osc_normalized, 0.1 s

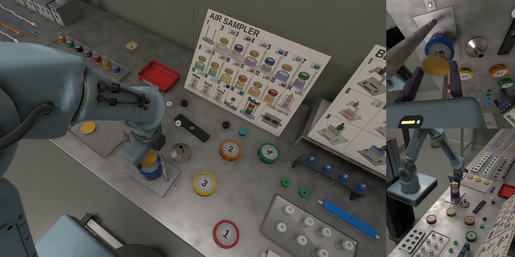R 446 96 127, 0 0 -100, 100 1 0, 54. Base. Camera 285 -125 664, 45 26 -86, 55 -83 4

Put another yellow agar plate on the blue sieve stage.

[-0.002, 0.001, -0.014, 0.000, 0.000, 0.000, -0.41, 0.000, 0.000, 0.000]
